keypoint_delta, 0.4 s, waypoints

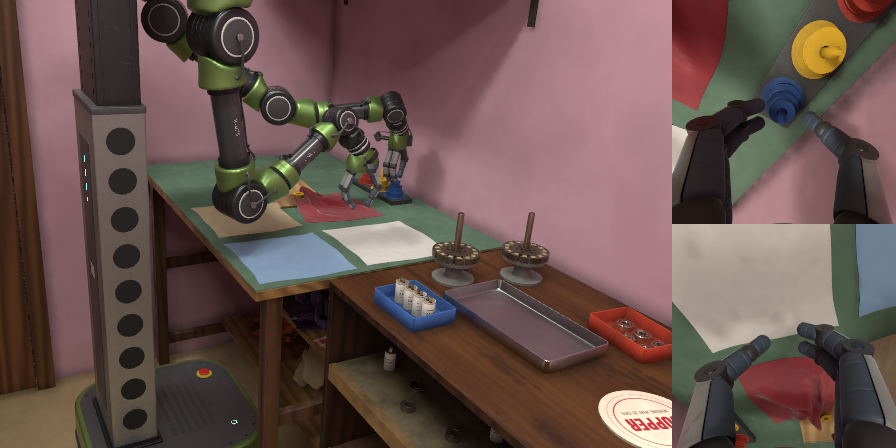R 99 557 1686, 0 100 0, -95 0 -32, 30, tips 0 -24 145, 12 23 146, -12 23 147. L 225 561 1992, 0 100 0, 52 0 86, 41, tips 0 30 145, 12 -28 146, -12 -29 147. Base. Camera 1445, 2 35 94, 100 -6 0

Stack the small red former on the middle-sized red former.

R500500500496500499504500501t500500500i500500500m500500500 L493462501502500503498500495t500501500i500500500m500499500 B500500500
